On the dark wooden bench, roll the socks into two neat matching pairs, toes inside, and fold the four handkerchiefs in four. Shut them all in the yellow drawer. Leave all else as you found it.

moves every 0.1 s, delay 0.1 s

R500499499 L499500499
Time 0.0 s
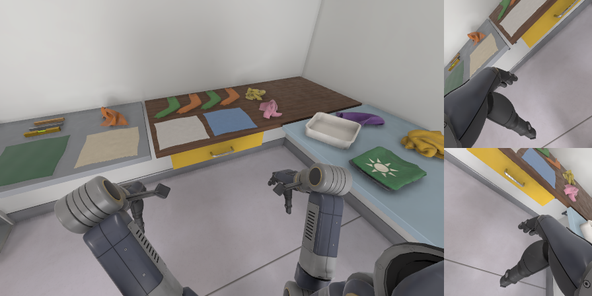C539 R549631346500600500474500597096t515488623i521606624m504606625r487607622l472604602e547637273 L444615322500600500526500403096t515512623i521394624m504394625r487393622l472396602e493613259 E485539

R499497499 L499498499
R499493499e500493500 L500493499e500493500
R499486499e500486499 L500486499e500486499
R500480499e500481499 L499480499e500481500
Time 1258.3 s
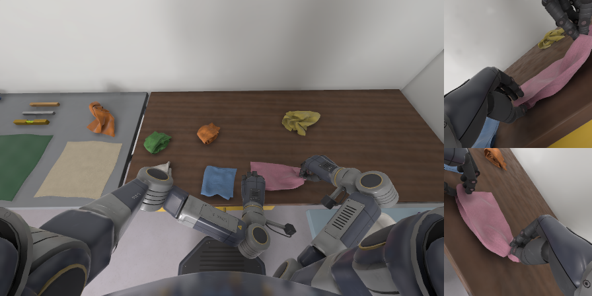C558 R576654318500599515451487586000t516543624i523553627m506549626r487547622l473549610e542632238 L532662312507585552488552415012t515468625i521440626m504440626r488439622l473438610e453616291 E500557

Lt500495500i500507500m500506500r500505500l500506500
Lt500494500i500507500m500506500r500505500l500506500
Lt501493499i500509498m500506499r500505500l500506500
Lt500492499i500509497m500506499r500505500l500506499
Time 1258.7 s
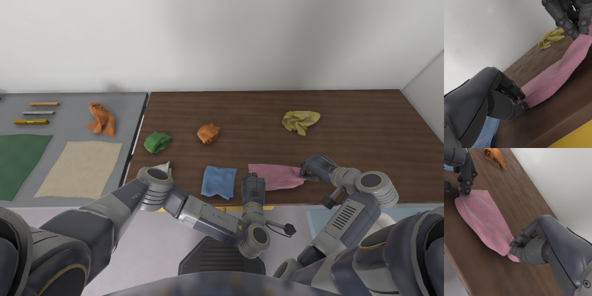C558 R576654318500599515451487586000t516543624i523553627m506549626r487547622l473549610e542632238 L532662312507585552488552415003t515464625i521446627m504446626r487445622l472446610e453616291 E500557

Lt500496499m500506499r500505500l500505499
Lt500498499m500505500r500505500
Lt501488496i499505498m501502499r500505500
Lt503473489i498513495m501504497
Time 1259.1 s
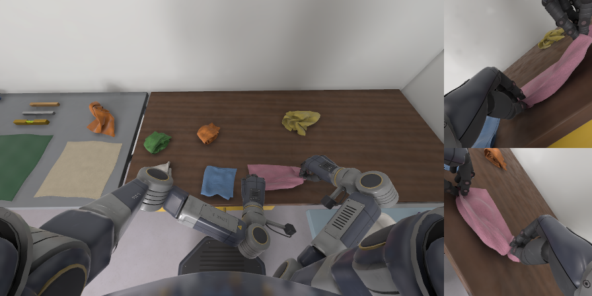C558 R576654318500599515451487586000t516543624i523553627m506549626r487547622l473549610e542632238 L532662312507585552488552415000t515463625i521449625m504451625r487452622l472451609e453616291 E500557

Lt505461479i498520490m501508494
Lt506460477i498524488m501509494
L500499500
hold
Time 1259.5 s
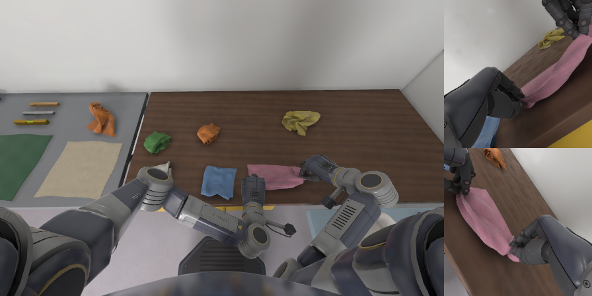C558 R576654318500599515451487586000t516543624i523553627m506549626r487547622l473549610e542632238 L532662313507585552489552415000t514459624i521447626m505450625r487453622l472451609e453616291 E500557

L500500500
hold
L500499500
L500499500
hold
L500500500
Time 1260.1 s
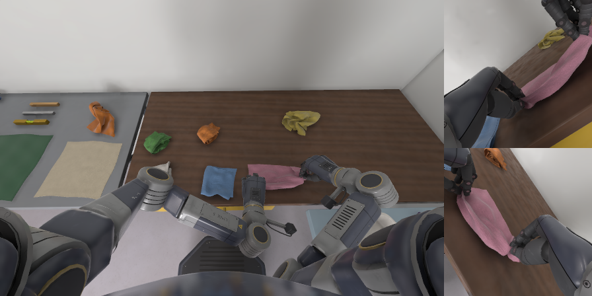C558 R576654318500599515451487586000t516543624i523553627m506549626r487547622l473549610e542632238 L532662313507585552488552415000t514458624i521447626m505450625r487453622l472451609e454616292 E500557

hold
L500499500501500500500
hold
L500500499
L500500499
hold
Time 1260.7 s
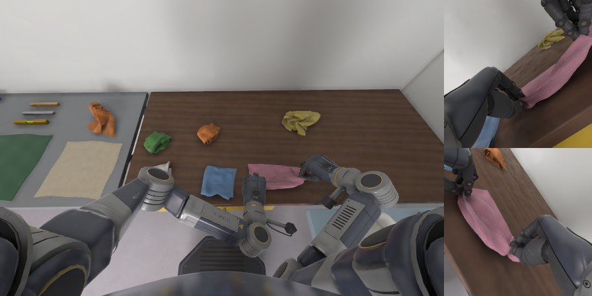C558 R576654318500599515451487586000t516543624i523553627m506549626r487547622l473549610e542632238 L532662313507585552489553416000t514458624i521447626m505450625r487453622l472451609e454616292 E500557

hold
L500497500498501500500e500496505
L499495501497501501500
L498494502496501501500
L498493503495501501500
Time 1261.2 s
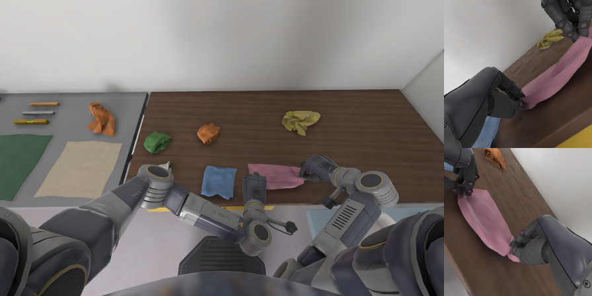C558 R576654318500599515451487586000t516543624i523553627m506549626r487547622l473549610e542632238 L532661314507587549487550414000t514458624i521447626m505450625r487453622l472451609e453614293 E500557

L498491504494501501500
L498489505493501501500
L498489505492502501500
L498490504492502501500
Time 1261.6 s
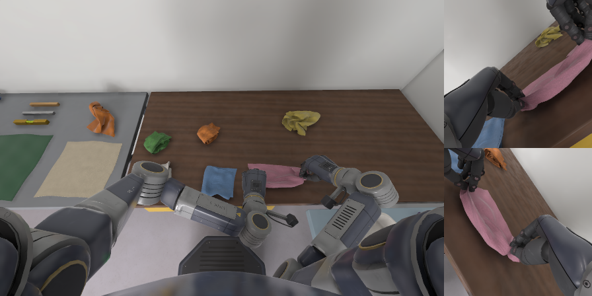C558 R576654318500599515451487586000t516543624i523553627m506549626r487547622l473549610e542632238 L532657316507591540485541410000t514458624i521447626m505450625r487453622l472451609e450612296 E500557

L498491503494501501500
L499491503495501501500
L499493502496501501500
L499495502497501500500
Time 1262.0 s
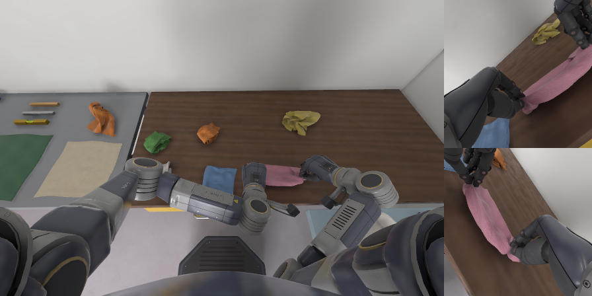C558 R576654318500599515451487586000t516543624i523553627m506549626r487547622l473549610e542632238 L531653317506595531482532407000t514458624i521447626m505450625r487453622l472451609e448611297 E500557

L499497501498500500500
hold
hold
hold
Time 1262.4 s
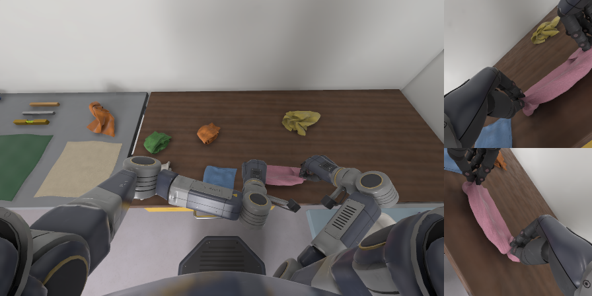C558 R576654318500599515451487586000t516543624i523553627m506549626r487547622l473549610e542632238 L531653317506596529482529406000t514458624i521447626m505450625r487453622l472451609e447611298 E500557

hold
R499496500500501500500 L499497500499501500500
R499494502501502501500 L499494502499501501500
R499493503501502501500 L499493503498501501500
R500492503500503500500 L499493503
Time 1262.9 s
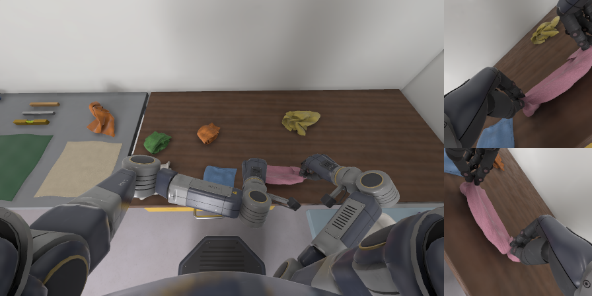C558 R576652319499599516453486587000t516543624i523553627m506549626r487547622l473549610e543632238 L531651318505596527481527406000t514458624i521447626m505450625r487453622l472451609e447610299 E500557

R500491503500503500500 L499492504498500501500e500494506
R499490504500503500500 L499491505497501502500
R499489505500504501500 L499490506497501502500
R499488506500505501500 L499489507497501501500
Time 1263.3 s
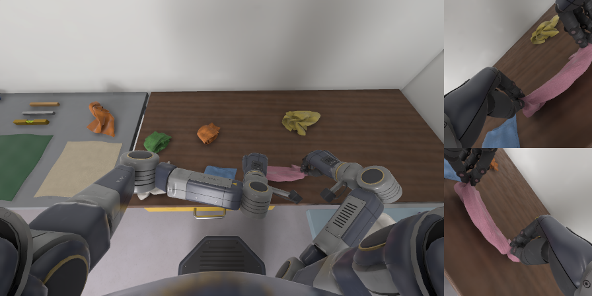C558 R576648321500599515458486590000t517543624i523553627m506549626r487547622l473549610e545632239 L531647321503597523479523405000t514458624i521447626m505450625r487453622l472451609e447607301 E500557

R499487507500505501500 L499488507497501501500
R499486508500505500500 L499487508496501502500
R500486509500506500500 L499487510496501502500
R499486510501506501500 L499487511496502502500
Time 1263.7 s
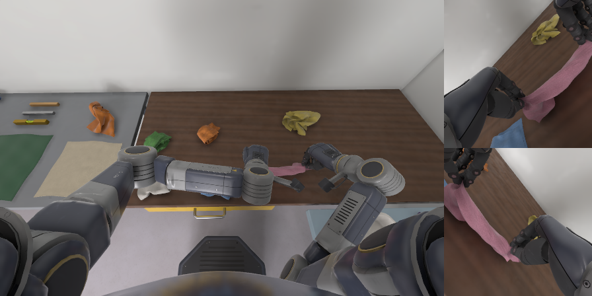C558 R576642325500599515466486593000t517543624i523553627m506549626r487547622l473549610e549633240 L531642324501598517477517404000t514458623i521447626m506449625r487453622l472451609e447604303 E500557

R499486512500504501500 L499486512497501501500
R499486512 L499486512498500500500
R500486513499500500500 L499486513499500500500e499490507
R500486513 L498487514499500500500e499489508
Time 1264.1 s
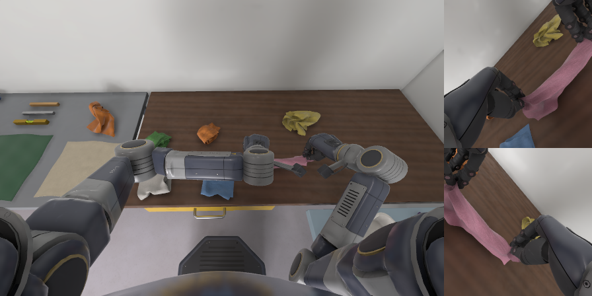C558 R576636331500599514470487594000t517543624i522553627m506549626r487547622l473549610e557633245 L531636330500599514476513404000t514458623i521447626m506449625r487453622l472451609e447601306 E500557

R499487513499500500500 L498488514
R499488513 L499488513499500500500
R499488513 L499488512
R499489512499500500500 L499490512499500500500
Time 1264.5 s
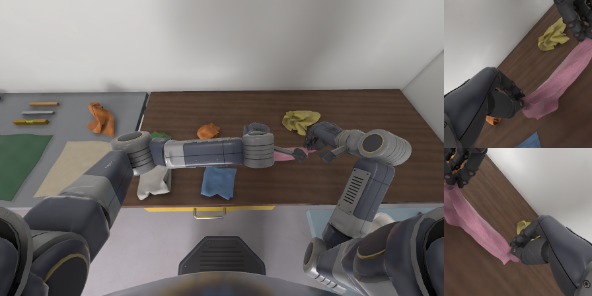C558 R576631337500599513470488594000t517543624i522553627m506549626r487547622l473549610e566631251 L530631336500599512476512404000t514458623i521447626m506449625r487453622l472451609e446597308 E500557

R499491512e519494512 L499491512
R499492511 L499491511
R500493509500500500500 L499492509
R499493508 L499493508499500500500
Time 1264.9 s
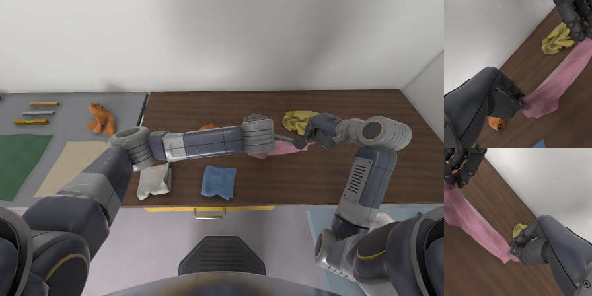C558 R576627342500599511469489595000t517543624i522554627m506549626r487547622l473549610e573629256 L530627341500599511476511404000t514458623i521447626m506449625r487453622l472451609e446595309 E500557

R499494508 L499494508
R499495507500500500500 L498495507
R499496506 L499496506
R499496505499500500500 L499496505
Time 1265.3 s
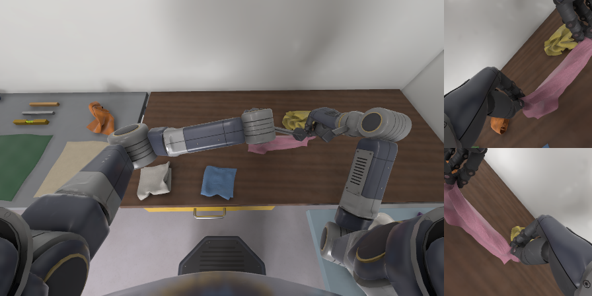C558 R575626346499599511469489595000t517543624i522554627m506549626r487547622l473549610e576628259 L530626345499599510476510403000t514458623i521447626m506449625r487453622l472451609e446593310 E500557

L499497502
hold
R499499499
hold
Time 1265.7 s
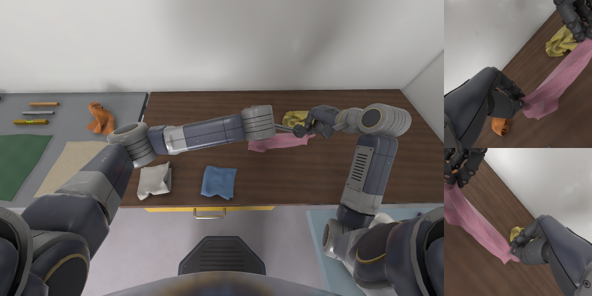C558 R575625346499600510469490595000t517544624i522554627m506549626r487547622l473549610e577627261 L530625346500599510476510403000t514458623i521447626m506449625r487453622l472451609e446593310 E500557

hold
hold
hold
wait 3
R499500503501500500500 L499501504
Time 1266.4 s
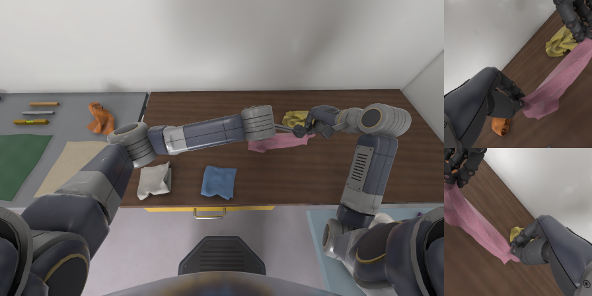C558 R575625346499599510469490595000t517543624i522554627m506549626r487547622l473549610e577627261 L530625346500599510476510403000t514458623i521447626m506449625r487453622l472451609e447593310 E500557

R499502508502500500500 L499502508501500500500
R499503509503500499500 L498503509502500500500e497497501
R499503509503500499500 L498504509503500500500
R499504509503500500500 L499503510503500499500
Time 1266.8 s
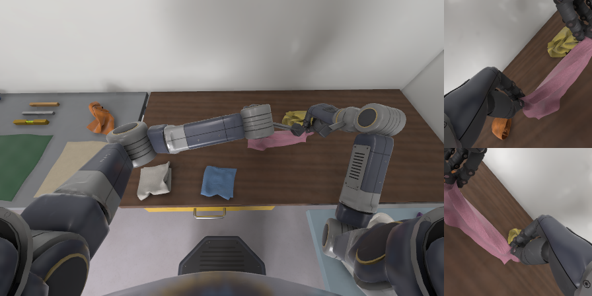C558 R575627351500599513469487594000t517543624i522553627m506549626r487547622l473549610e576627261 L530627350499599513476513404000t514458623i521447626m506449625r487453622l472451609e446592311 E500557

R500504509503500500500 L499504509503500499500
R500504509504500500500 L498505509504500500500
R499505510505500500500 L498505509504500500500
R499506509505500500500 L499505510504500500500
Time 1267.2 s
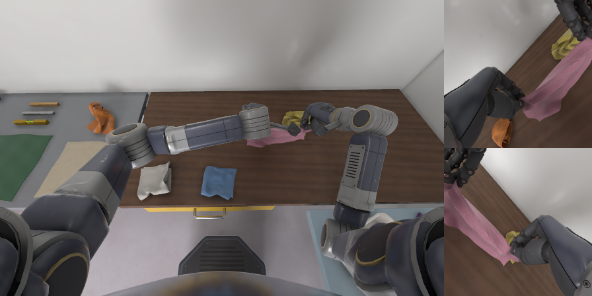C558 R576629356500598519469482593000t517543624i522553627m506549626r487547622l473549610e575627261 L530629355500598518476518405000t514458623i521447626m506449625r487453622l472451609e445594310 E500557

R499506508505500500500 L499506509505500500500
R499506508505500500500 L499507508506500500500
R499508507505500499500 L498508507505500500500
R499509505506500499500 L498509505505500500500
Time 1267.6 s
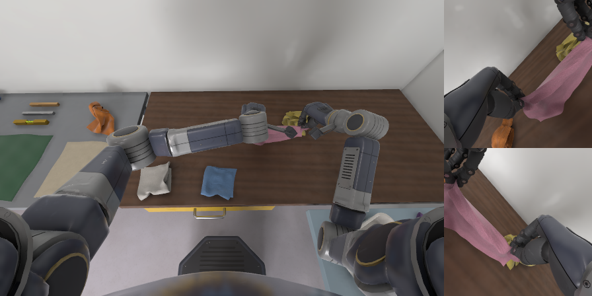C558 R576632360500597526469476592000t517543624i522553627m506549626r487547622l473549610e573629259 L530632359499597525476524406000t514458623i521447626m506449625r487453622l472451609e445595309 E500557

R499509503507500500500 L499509503506500499500
R499509501506500500500 L499510501506500499500
R499509498505500500500 L499510498506500500500e499504498
R499510493504500500500 L499510493505500500500
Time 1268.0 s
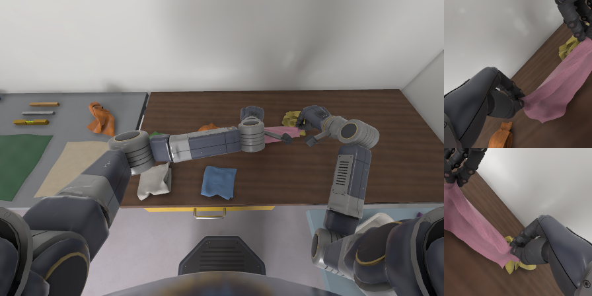C558 R576637361500594534469468589000t517543624i522553627m506549626r487547622l473549610e568631254 L530637360500594534476533409000t514458623i521447626m506450625r487453622l472451609e445598308 E500557

R500511489504500500500 L499510489503500500500
R499510485503500500500 L499511485502500500500
R499510482502500500500 L500510482503500500500
R499509483502500500500 L500509483
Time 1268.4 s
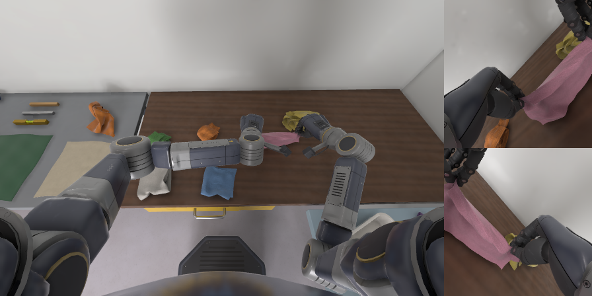C558 R576641355500592538469464588000t517543624i522553627m506549626r487547622l473549610e561632247 L530641355500593538476537410000t514458623i521447626m506450625r487453622l472451609e444601305 E500557

R500508485502500500500 L500508485502500500500
R500507486502500500500 L499507486
R499506487 L499506486501500500500e500503497
R499505487501500500500 L499506487501500500500e500502498
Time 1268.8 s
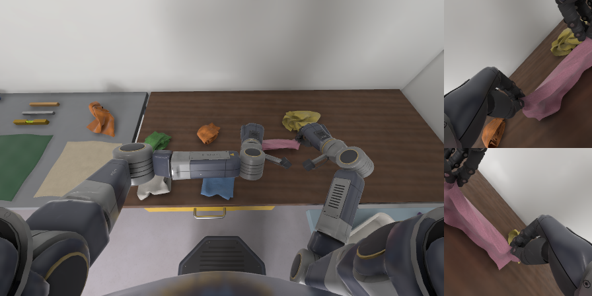C558 R576645350500591541469461587000t517543624i522553627m506549626r487547622l473549610e554633242 L530645349500592540476539411000t514458623i521447626m506450625r487453622l472451609e444604303 E500557

R499504488 L499505488502500500500
R500504489501500500500 L500504488
R500504489 L500503489
R499503490501500500500 L499503491501500500500
